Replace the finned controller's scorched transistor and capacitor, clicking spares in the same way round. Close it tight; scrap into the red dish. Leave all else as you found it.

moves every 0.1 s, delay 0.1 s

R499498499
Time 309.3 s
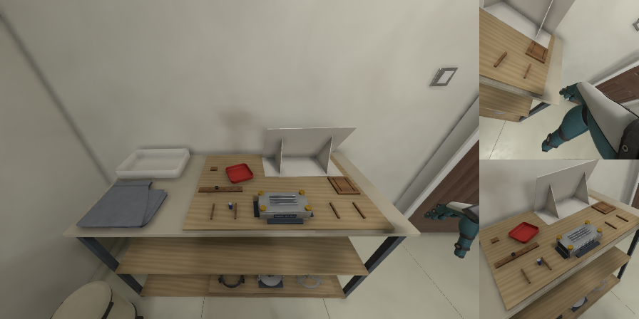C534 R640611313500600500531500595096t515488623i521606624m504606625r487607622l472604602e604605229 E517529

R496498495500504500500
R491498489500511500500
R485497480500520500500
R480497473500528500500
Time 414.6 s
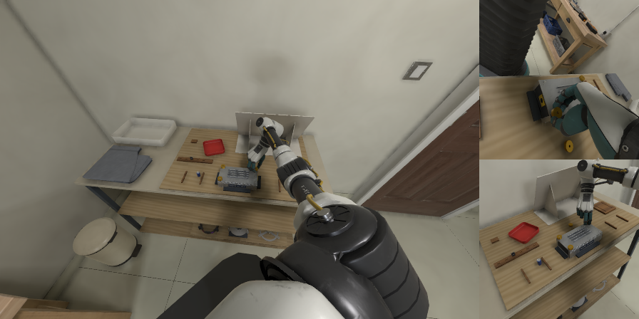C546 R520659388500600500419500441015t516532624i524562625m505562624r490543556l478542551e542599327 E461545

R500498499500514500500t500498500i500502500m500502500
R501498499500530499500t500497500i500504500m500504500
R502498498500542499500t499494500i499506500m500508500r500499502l500499501
R501498497500548500500i499506500m501506501r500497503l501497503
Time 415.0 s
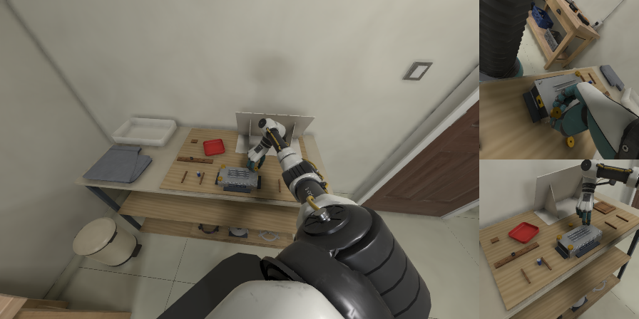C546 R521659388501600500407501464022t516528624i525565625m505565625r490543556l478542551e556602320 E461545

R500498497501549501500i499504500r500498506l501498505
R499498497501547501500i499501500r500499504l500499503
R499498497500543501500l500500502
R499498498500541501500r500500502l500500502
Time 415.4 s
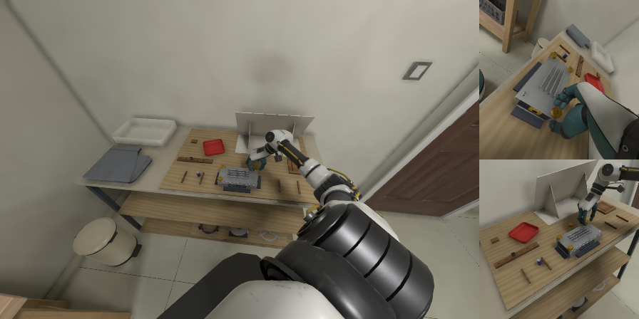C546 R520659388501600500404501528031t515524624i524570625m506570625r490540561l478539555e574601309 E461545

R499499499501540500500
R498499499501539500500r500500502
R498499499501540500500r500500502l501500502
R499498499501543500500r500500502
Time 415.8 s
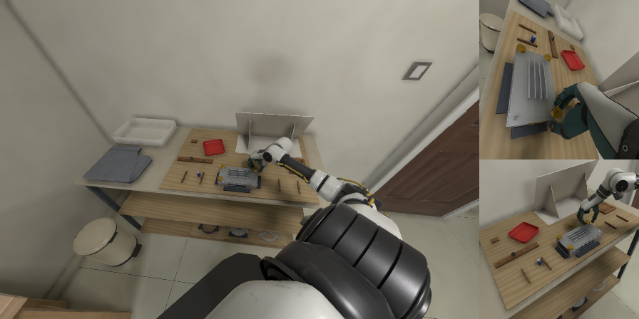C546 R520659388500600499428501569031t515524624i524570625m506570625r490540563l478539557e578603303 E461545

R499499499500547500500r500500502l500500502
R499499500500551500500l500500501
R498499500500555499500
R499499500500557499500
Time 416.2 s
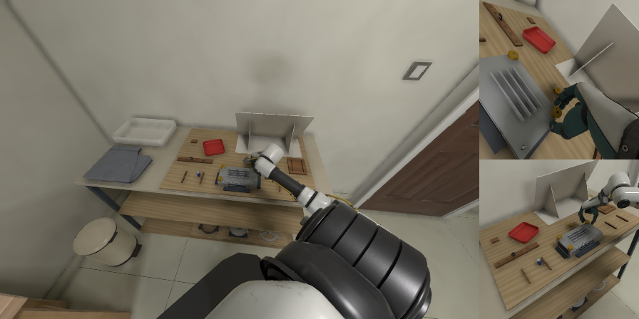C546 R520658388499600500492500600031t515524624i524570625m506570625r490540566l479539559e563619295 E461545

R498500499500557499500
R499500499499558499500
R498500499499558498500
R499499500499558498500
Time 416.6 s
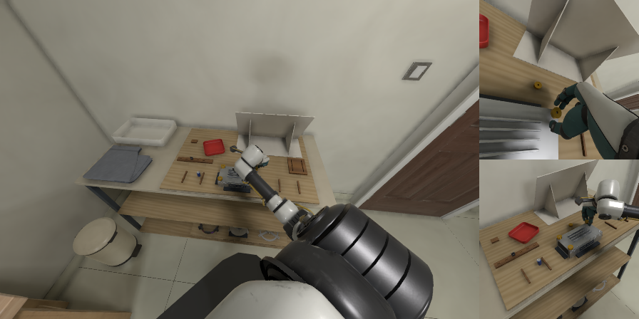C546 R520659388498600500556501583031t515524624i524570625m506570625r490540566l479539559e544625296 E461545

R498499499499556499500
R499498498499539499500
R499497498499518499500
hold
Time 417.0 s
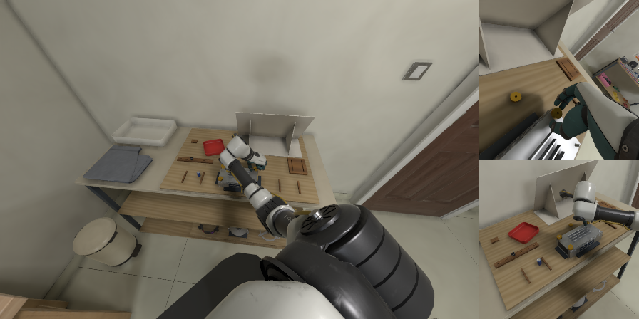C546 R520659388500600501597500526031t515524624i524570625m506570625r490540566l479539559e525621306 E461545

hold
hold
R499499498t500505500i500495500m500495500
R499499498499498500500
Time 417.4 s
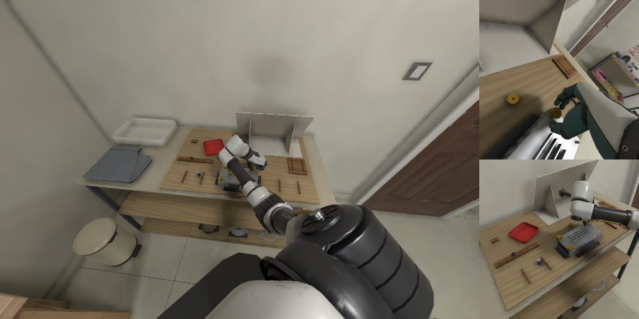C546 R520659388500600500597500523031t515524624i524570625m506570625r490540566l479539559e524620307 E461545

R500499498499497500500t500505500i500495500m500494500
R501498499500496500500t500504500i500495500m500495500
R500498499500493500500t500504500i500495500m500499500
R499498499500487500500t500505498i500497499m500497498
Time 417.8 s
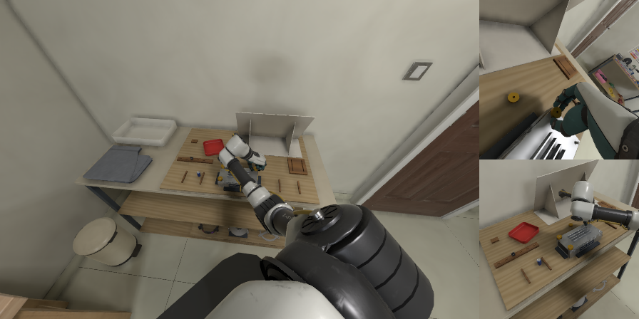C546 R520659388500600499597500526020t515529624i524564626m506564626r490540566l479539559e524621306 E461545

R499499498500472500500t501518494i499492497m499491496r500500498l500500498
R500499498500456501500t503528488i498486494m499485493r500500497l501500497
R501498498501447501500t503531487i497484494m499484493r500500497
R500497499501445501500t502523491i498487495m500489495r500500497l501501497
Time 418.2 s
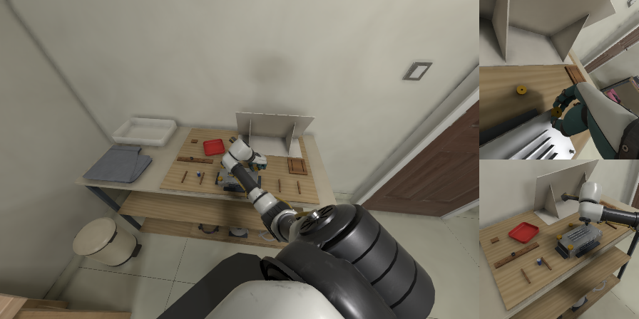C546 R520659387500600499582501558016t516532623i524563625m506562625r490540564l479539558e532624300 E461545

R500497499501445500500t502522492i498487496r500500497
R499497499500445500500t502525490i498485495m500489495r500500497l500500498
R499497499500445501500t501522492i498487496m500491496r500500497l500500498
R499497498500446501500t502523491m500490495l500500498
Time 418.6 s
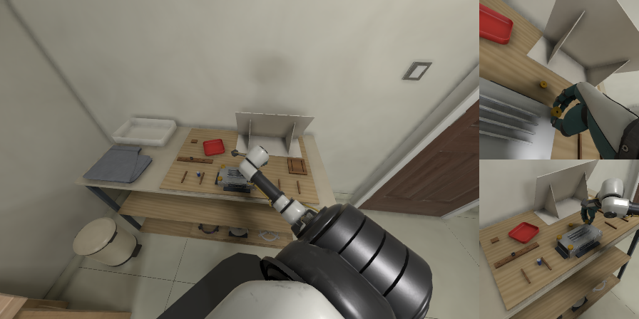C546 R520659388501600499519500598015t516532624i524563625m506561624r490540560l479540555e556623294 E461545

R499497498500448501500t502525490i497485495m500489495r500501497l500501498
R499497499500452501500m499488495l500501498
R499497499499456501500
R499497499499459501500t503524491i498485495r499501499l500501499
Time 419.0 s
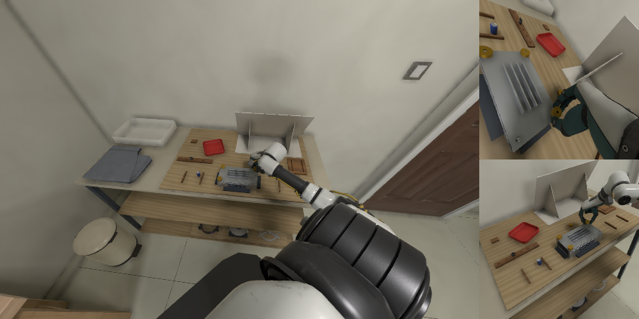C546 R520659387501600500450501586015t515532623i523564625m506562625r490541557l479540552e576608299 E461545

R499498499499460501500t503523491
R500498499500460501500
R500497499500460500500t503523491i498486495m501490495r500502499
R500497499500459500500t503522492m501490496
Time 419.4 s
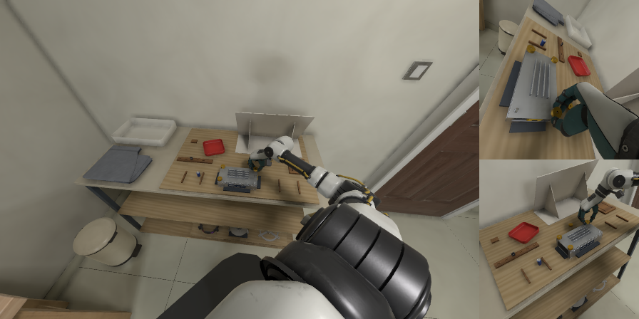C546 R520659387501600500411501546015t515532624i523563625m505561625r490542556l478541551e577601307 E461545

R500498499499455500500t502521492i498487495
R500498499499452500500t501514496i499491497m500494498
R500498499500452500500t501513496
R500498498500454500500t501514495i499490497
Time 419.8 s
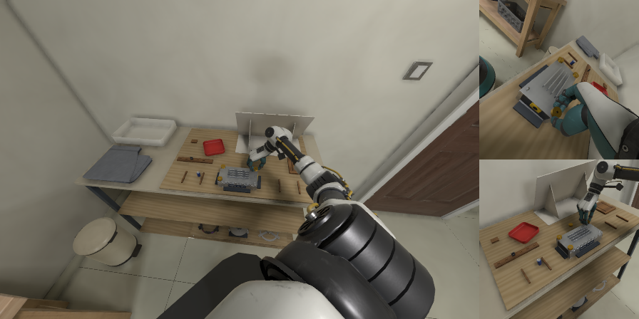C546 R520659388500600500401500488016t515532624i523564625m506562625r490543556l478541551e561602317 E461545

R500497498500462500500t501516495i499489497m500493497
R500497497499478499500t501520493i498487496m500490496
Rt501522492i498486495
Rt501519493i498488496m499492496
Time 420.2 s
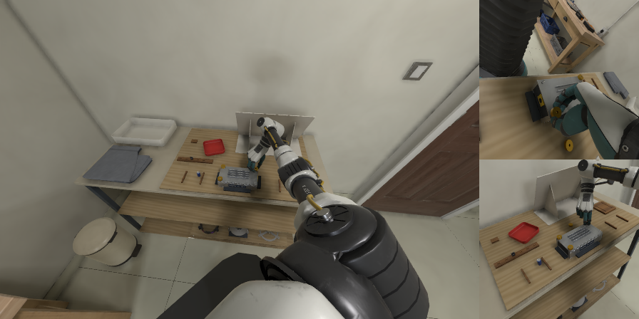C546 R520659388499600499419499442016t516532624i524563625m507561625r490543556l478541551e542598327 E461545

Rt501520493m499491496
Rt501517494i498490497m500492497
R500497498501502500500t501507498i499496499m500497499
R500497498501506500500t500499500i500501500m501501500
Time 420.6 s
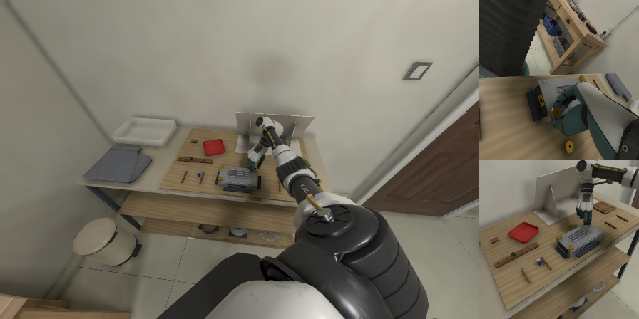C546 R520659388500600499419500441016t515532624i524563625m506561625r490543556l478541551e541598328 E461545

R501498498501521500500t500497500i500503500m500503500
R501498498500536500500t500496500i500505500m500505500
R502498497500545500500t501494500i500506500m500507500r500499502l501498502
R500497497500548500500i500503500m500507500r500498506l501498505
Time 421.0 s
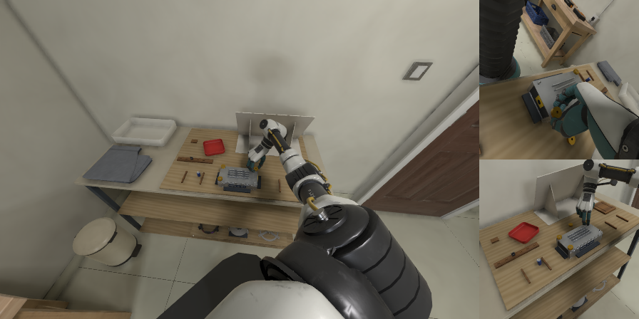C546 R521659388501600500407501463023t515528624i524567625m506565625r490543556l478541551e552602322 E461545

R499497497500548501500m500503500r500498504l501498505
R497498498501546501500r500497504l500499503
R498498498501543501500m500499500r500498504l500500502
R497498498501540501500m500499500l500500502
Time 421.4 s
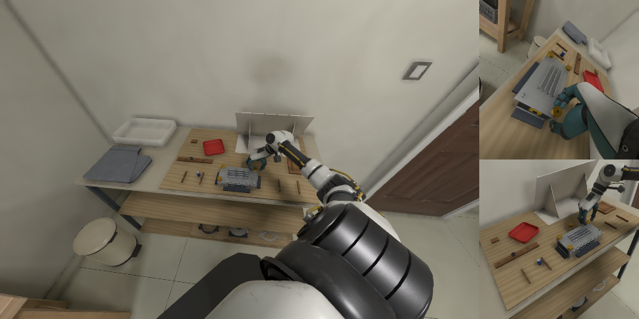C546 R521659388501600499404502527032t515524624i524570625m506571625r490541561l479539556e573601310 E461545

R498498499501539501500
R497499499501539500500r500501502l500500502
R498499499500542500500
R498499499500545500500
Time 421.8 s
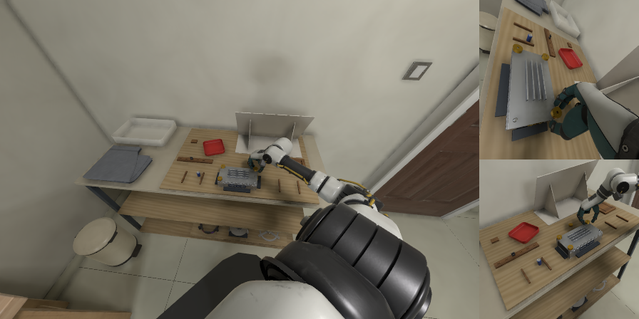C546 R520659388500600499432501573031t515524624i524570625m506570625r490540565l478539558e578603302 E461545

R498499499501549500500
R498498499501553499500
R498498499500556499500
R498499500500556499500
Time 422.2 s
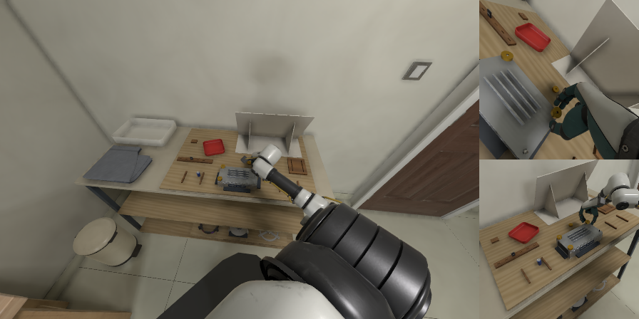C546 R520658388499600500501500600031t515523624i524570625m506570625r490540566l478539559e560621295 E461545

R498500500499556499500
R498500500499557499500
R498499499499557499500
R498499499499557498500
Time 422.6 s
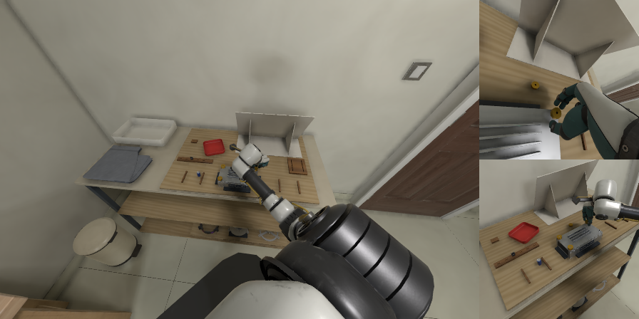C546 R520659388499600500563501577031t515523624i524570625m506570625r490540566l478539559e541625297 E461545

R499498499499550498500
R499498499499531499500
R499498498
hold
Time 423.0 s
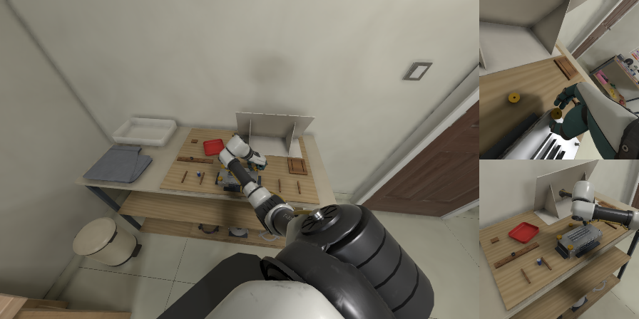C546 R520659388500600500597500524031t515523624i524570625m506570625r490540566l478539559e524620307 E461545

hold
R500498498500499500500t500501501i500498500m500498500
R500498499500497500500t500509501i500495500m500495500
R500499499500496499500m500495500
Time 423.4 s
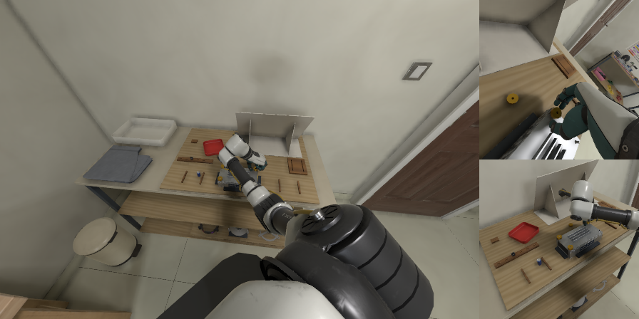C546 R520658388500600499597500523030t515524624i524568625m506569625r490540566l478539559e524620307 E461545

R500499499500495499500t500506500i500495500m500495500
R500498499500493500500t500501499m500498500
R500498499501488501500t500510497i499496499m500496498r500500499
R500498498501472501500t502523492i498491497m499491496r500500497l501501498
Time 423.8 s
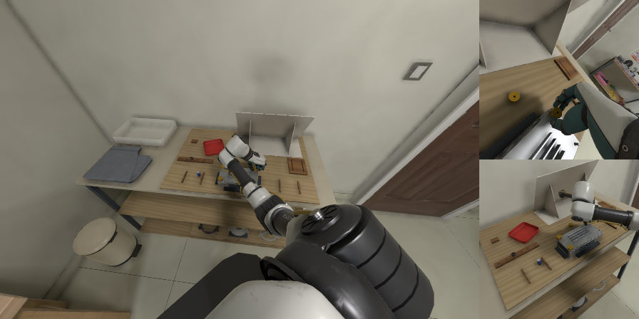C546 R520659388500600499596500529020t516530625i524564626m506565626r490540566l478539559e525621306 E461545

R500498498500456500500t503533486i498487495m499486494
R501498498500447500500t503533485i498486494m499485493r500500497l501501497
R502498498500445500500i498485494m500484493r500500497
R502497499501445500500t501531486m500485493l500500498
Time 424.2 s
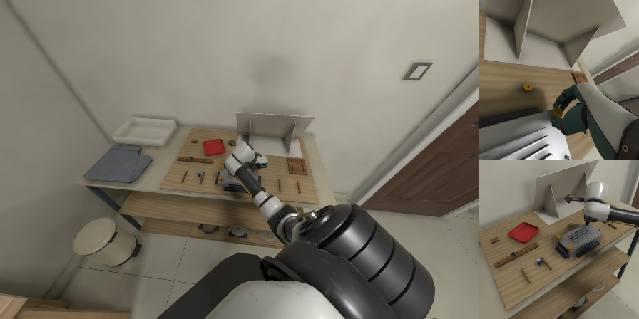C546 R520659388500600499569501572015t517533624i523562625m506563625r490540563l479540557e538625298 E461545

R501497499501445500500i498486495m500486494r500500497l500500498
R501497499500445500500t499529487m499487494l500500498
R501497499500445501500t499527489i498488496m499488495r500501497l500501498
R500498500500448501500t498525490i498489496m499488495l500501498
